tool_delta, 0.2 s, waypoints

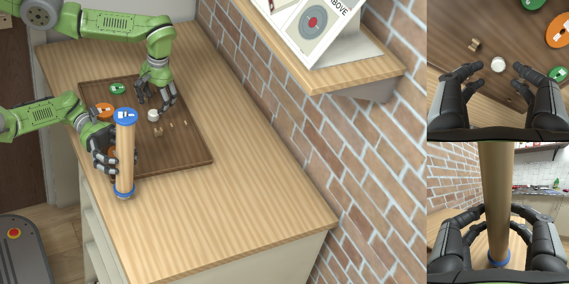R -90 1135 1041, 68 -3 -73, -74 0 -68, 38, tips 19 -27 146, 18 27 146, -18 27 146, -18 -27 146. L -29 1200 1341, 0 100 0, -83 0 55, 50, tips 19 33 147, 18 -33 147, -18 -33 147, -18 33 147. Base. Camera 1272, 8 71 70, 99 -12 0

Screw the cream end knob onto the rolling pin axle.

R496502501499499499485t500527489i499463484m499464485r499536485 L500500518500500500490t500494500i500506500m500506500r500494500 B500500500
